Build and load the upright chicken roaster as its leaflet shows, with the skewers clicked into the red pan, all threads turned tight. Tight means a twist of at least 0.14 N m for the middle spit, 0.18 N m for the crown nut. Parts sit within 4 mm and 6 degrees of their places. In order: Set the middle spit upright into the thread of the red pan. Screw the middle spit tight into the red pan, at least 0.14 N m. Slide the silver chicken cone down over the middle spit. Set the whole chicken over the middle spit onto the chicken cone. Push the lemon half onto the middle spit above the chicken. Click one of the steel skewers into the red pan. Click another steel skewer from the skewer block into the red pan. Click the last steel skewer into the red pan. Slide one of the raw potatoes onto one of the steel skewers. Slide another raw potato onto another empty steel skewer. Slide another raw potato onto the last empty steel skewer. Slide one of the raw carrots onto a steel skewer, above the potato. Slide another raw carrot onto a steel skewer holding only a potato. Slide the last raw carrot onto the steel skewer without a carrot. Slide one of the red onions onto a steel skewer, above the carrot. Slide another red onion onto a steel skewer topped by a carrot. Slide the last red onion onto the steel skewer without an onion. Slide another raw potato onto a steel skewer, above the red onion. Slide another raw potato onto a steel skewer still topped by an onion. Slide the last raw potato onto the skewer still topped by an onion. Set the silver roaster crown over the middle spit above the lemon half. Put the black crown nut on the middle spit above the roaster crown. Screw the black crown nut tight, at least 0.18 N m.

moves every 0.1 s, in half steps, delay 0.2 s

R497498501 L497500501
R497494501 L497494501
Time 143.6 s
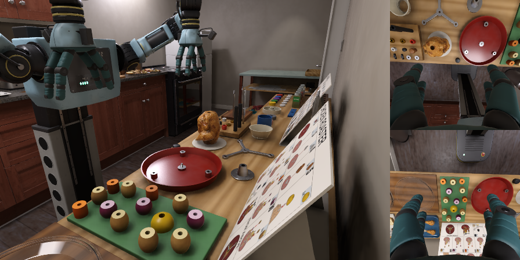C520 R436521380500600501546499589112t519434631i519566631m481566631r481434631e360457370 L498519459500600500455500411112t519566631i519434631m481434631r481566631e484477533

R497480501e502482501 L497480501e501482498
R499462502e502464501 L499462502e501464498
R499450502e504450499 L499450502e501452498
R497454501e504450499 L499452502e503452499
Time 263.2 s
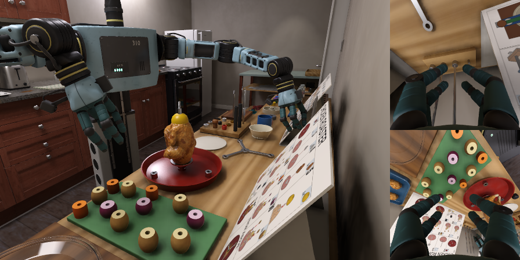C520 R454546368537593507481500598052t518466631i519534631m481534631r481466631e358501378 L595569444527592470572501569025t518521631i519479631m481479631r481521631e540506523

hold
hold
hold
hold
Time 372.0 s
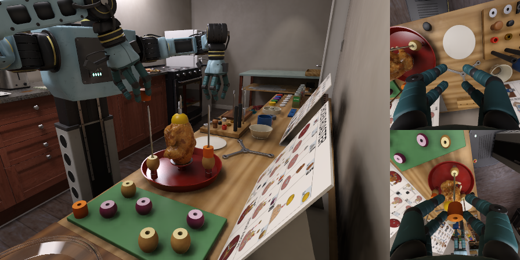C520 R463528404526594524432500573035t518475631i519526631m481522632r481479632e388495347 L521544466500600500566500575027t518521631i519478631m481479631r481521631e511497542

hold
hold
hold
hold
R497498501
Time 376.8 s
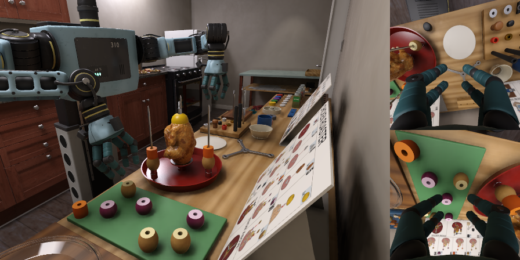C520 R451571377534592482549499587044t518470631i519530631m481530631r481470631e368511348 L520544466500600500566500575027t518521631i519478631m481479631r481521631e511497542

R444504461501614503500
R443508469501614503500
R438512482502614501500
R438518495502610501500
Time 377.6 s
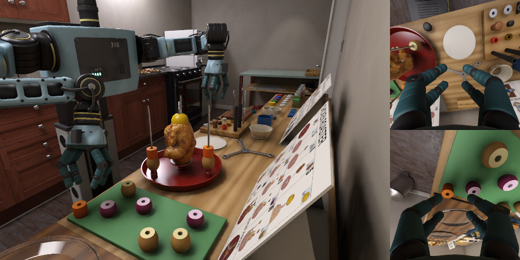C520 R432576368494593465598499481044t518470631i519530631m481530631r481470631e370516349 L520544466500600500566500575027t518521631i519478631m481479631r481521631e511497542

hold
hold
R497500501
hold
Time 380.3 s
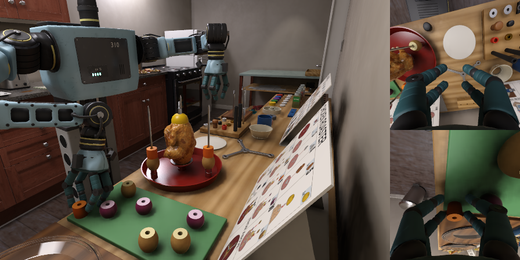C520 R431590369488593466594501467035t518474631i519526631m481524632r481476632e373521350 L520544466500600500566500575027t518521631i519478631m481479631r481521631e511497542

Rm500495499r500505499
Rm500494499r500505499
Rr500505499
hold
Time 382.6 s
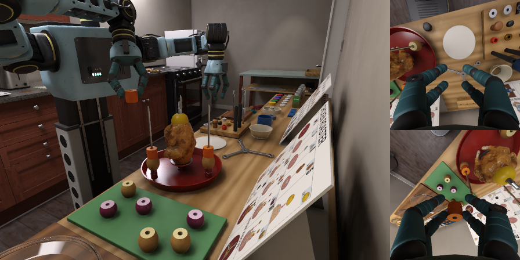C520 R459525411514593467592501540035t518475631i519525631m481521632r481478632e416472365 L520544466500600500566500575027t518521631i519478631m481479631r481521631e511497541

R589518638501452498500
R580522626501456498500
R566520606503462497500
R548514579503472497500
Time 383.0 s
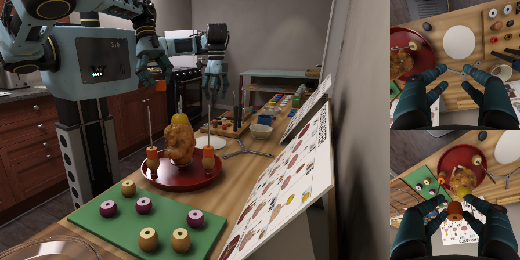C520 R475526434522594472577501564035t518475631i519525631m481521632r481478632e433472382 L521544466500600500566500575027t518521631i519478631m481479631r481521631e511497541

R529508549503482497500
R515504524
R503502510501496498500
hold
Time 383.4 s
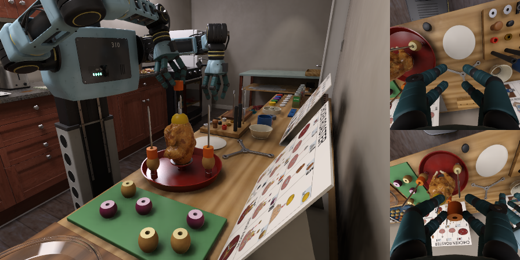C520 R484528447526594476567500575035t518475631i519525631m481521632r481478632e438474390 L521544466500600500566500575027t518521631i519478631m481479631r481521631e511497541

hold
hold
R498498499
hold
hold
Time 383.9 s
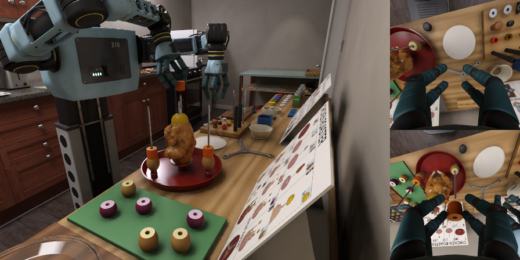C520 R484528448527594477566500575035t518475631i519525631m481521632r481478632e438475391 L521544466500600500566500575027t518521631i519478631m481479631r481521631e511497541

hold
hold
R496498499
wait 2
R496518501
R494536504e505508504
R494546504
R495544502
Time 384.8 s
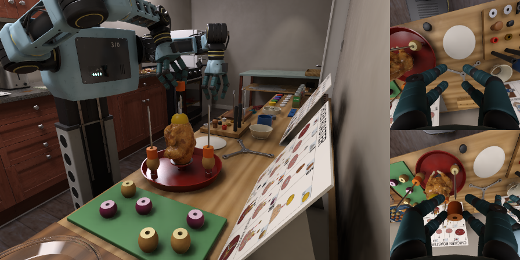C520 R484531448527594477566500575035t518475631i519525631m481521632r481478632e438475391 L521544466500600500566500575027t518521631i519478631m481479631r481521631e511497541

R496544501499500497500
R496550499
R496564499495500496500
R496580501496500494500
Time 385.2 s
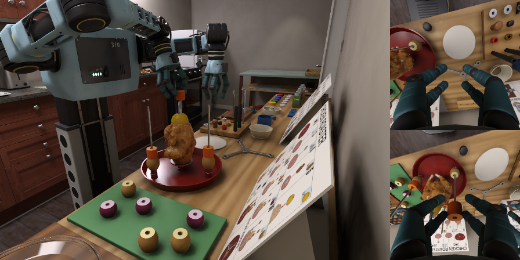C520 R484539448527593476566500575035t518475631i519525631m481521632r481478632e439478391 L521544466500600500566500575027t518521631i519478631m481479631r481521631e511497541

R496598501496500494500
R496608501498500495500e517538517
R496614499
R496612499
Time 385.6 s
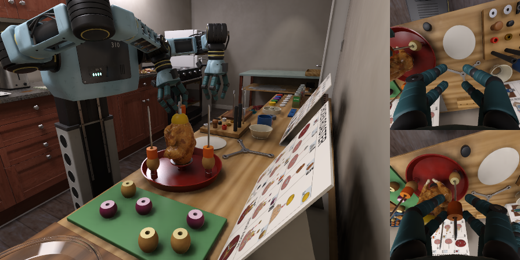C520 R484555448530592474566500575035t518475631i519525631m481521632r481478632e442484393 L521544466500600500566500575027t518521631i519478631m481479631r481521631e511497541

R496594501
R496568501
R496538501
hold
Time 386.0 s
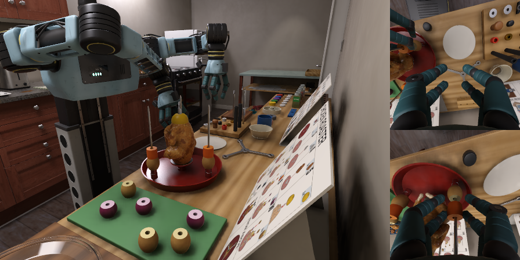C520 R484572448530591473566500575035t518475631i519525631m481521632r481478632e445491396 L521544466500600500566500575027t518521631i519478631m481479631r481521631e511497541

hold
R498500499
hold
hold
Rm500497500r500502500
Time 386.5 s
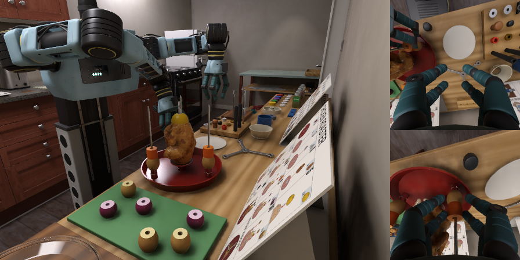C520 R484574448531591473566500575035t518475631i519525631m481521632r481478632e445492396 L521544466500600500566500575027t518521631i519478631m481479631r481521631e511497541

Rm500501500r500499500
Rt500498500i500502500m500502500r500498500
Rt500495500i500505500m500504500r500496500
Rt500490500i500510500m500514499r500487499
R496498499t500494500i500507500m500512499r500489499
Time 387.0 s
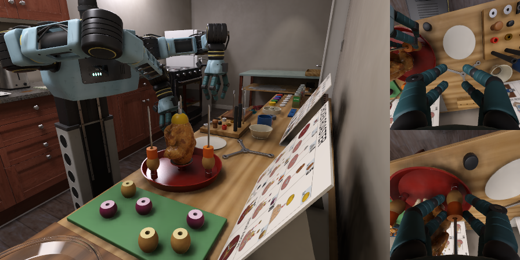C520 R484574448531591473566500575037t518474631i519526631m481523633r481476632e445492396 L521544466500600500566500575027t518521631i519478631m481479631r481521631e511497541

Ri500504500m500508499r500493499
Rm500502499
hold
hold
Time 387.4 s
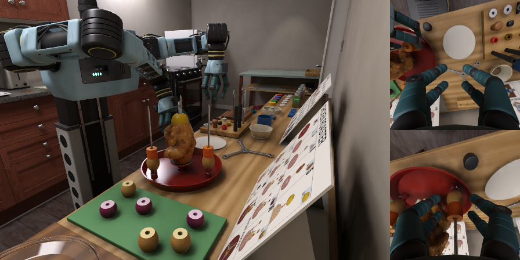C520 R484574448531591473566500575051t518467631i519533631m481534631r481466631e445492396 L521544466500600500566500575027t518521631i519478631m481479631r481521631e511497541

R485490507
R462476518r500501500
R441452511500496500500
R431424484501494503500e477452458
R433402449503492503500e457438425
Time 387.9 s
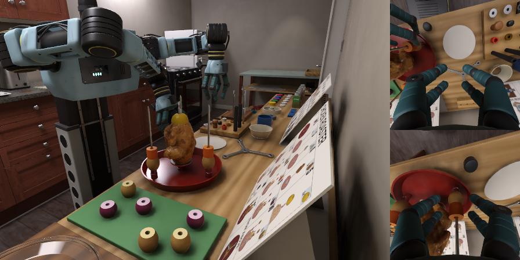C520 R479570450531591474565500576051t518467631i519533631m481534631r481466631e445490396 L521544466500600500566500575027t518521631i519478631m481479631r481521631e511497541

R438390425502492505500
R442384413502492505500
R443382410502490505500
R444382408502490505500
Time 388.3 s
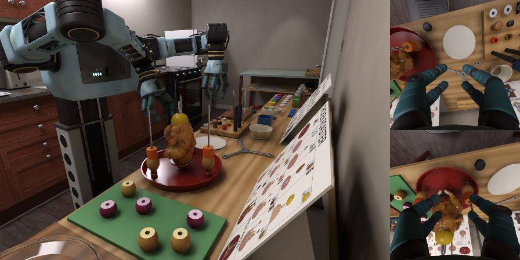C520 R468553440530593477561499579051t518467631i519533631m481534631r481467631e435480381 L521544466500600500566500575027t518521631i519478631m481479631r481521631e511497541

R442382407502490507500
R444386401502490507500
R448392395502490507500
R457410381502490507500
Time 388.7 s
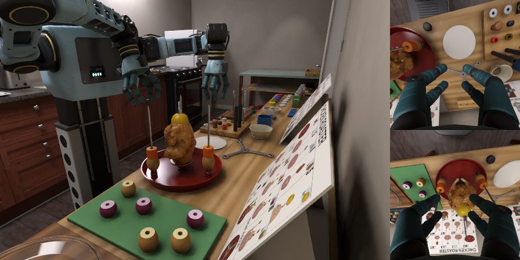C520 R459533424529594481556499583051t518467631i519533631m481534631r481467631e416474363 L521544466500600500566500575027t518521631i519478631m481479631r481521631e511497542

R472432365502490507500e361528436
R486464355500490506500e368542447
R497496348500490506500
R506538358502490507500
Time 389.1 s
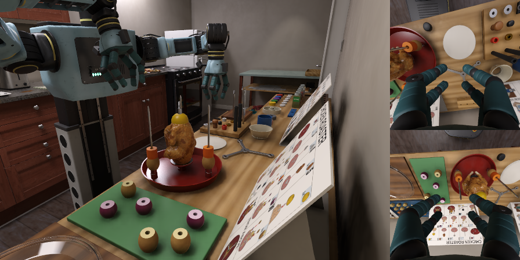C520 R454520403527595485551499586051t518467631i519533631m481534631r481467631e392478351 L520544466500600500566500575027t518521631i519478631m481479631r481521631e511497542

R514578378502490507500
R517612404500488506500
R518634430500490506500
R518646449501490504500e491552495
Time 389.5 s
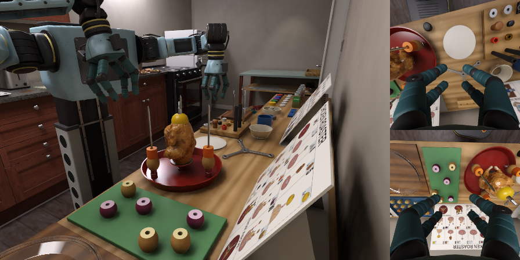C520 R456530381524596489545499589051t518467631i519533631m481534631r481467631e379489347 L520544466500600500566500575027t518521631i519478631m481479631r481521631e511497542

R519650458501490504500
R519650460501490504500
R518646462501490504500
R516634467501492503500
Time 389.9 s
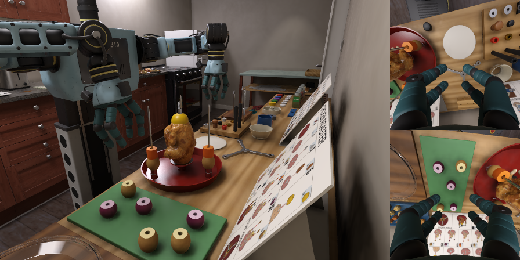C520 R460555373521597491539500592051t518467631i519533631m481534631r481467631e378498346 L520544466500600500566500575027t518521631i519478631m481479631r481521631e511497542

R511612476499492502500
R505582485
R501550492
R499526496
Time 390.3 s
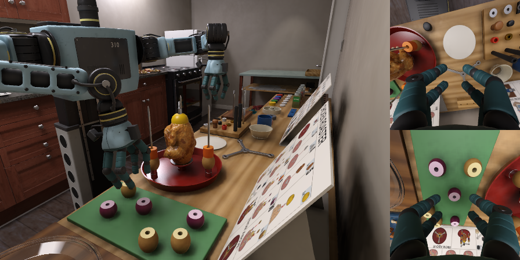C520 R462575369520598493535500594051t518467631i519533631m481534631r481467631e381505346 L520544466500600500566500575027t518521631i519478631m481479631r481521631e511497542

hold
hold
hold
hold
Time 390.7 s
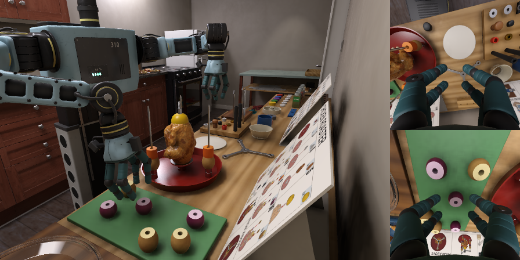C520 R462579368520598492535500594051t518467631i519533631m481534631r481467631e381507346 L520544466500600500566500575027t518521631i519478631m481479631r481521631e511497542

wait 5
R499498502
hold
hold
hold
R499528504
R500556506502500501500e518514502
R500570506
R499562504
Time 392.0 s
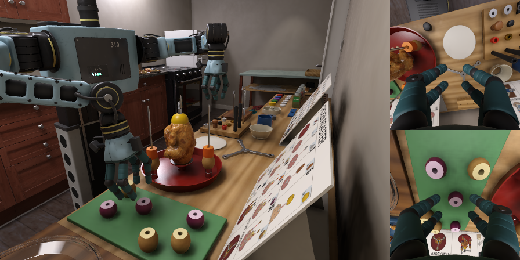C520 R462581368520598492535500594051t518467631i519533631m481534631r481467631e382508347 L520544466500600500566500575027t518521631i519478631m481479631r481521631e511497542

R497540501
hold
hold
hold
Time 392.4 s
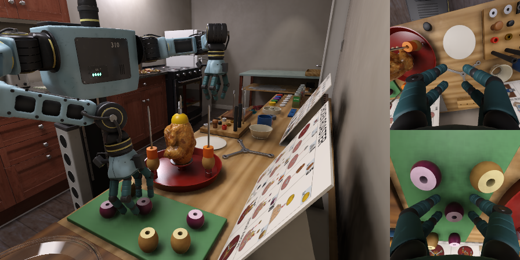C520 R463591369519598493535500594051t518467631i519533631m481534631r481467631e384511347 L521544466500600500566500575027t518521631i519478631m481479631r481521631e511497542

hold
Rt500508500i500495500m500495500r500505500
hold
Ri500495500m500495500r500505500
Ri500495500m500495500r500505500
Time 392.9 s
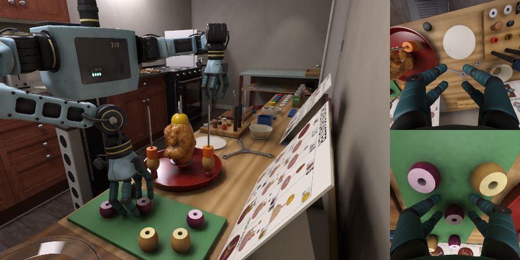C520 R463591369520598493535500594045t518471631i519532631m481532631r481469631e384511347 L520544466500600500566500575027t518521631i519478631m481479631r481521631e511497542

Rm500496500r500505500
Rm500496500r500505500
Rm500496500r500505500
Rm500496500r500506499
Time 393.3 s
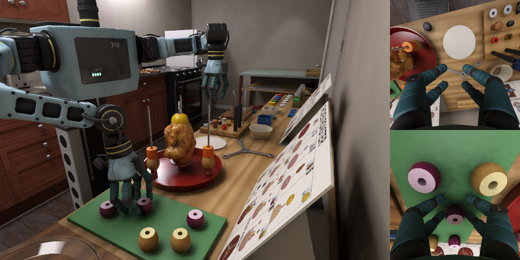C520 R463591369520598493535500594036t518474631i519527631m481527631r481474632e384511347 L520544466500600500566500575027t518521631i519478631m481479631r481521631e511497542

Rr500505499
Rm500495500
hold
hold
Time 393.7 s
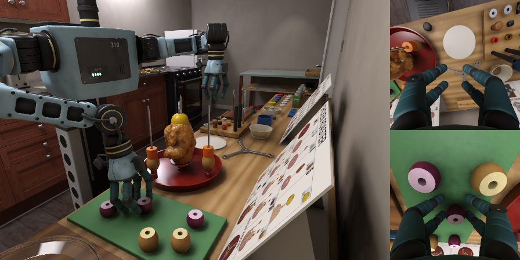C520 R463591369520598493535500594036t518474631i519526631m481526632r481475632e384511347 L520544466500600500566500575027t518521631i519478631m481479631r481521631e511497542

R499468502500496500500
R504436506500492500500
R520406516500476500500
R534394529499456502500
R551388541499436502500
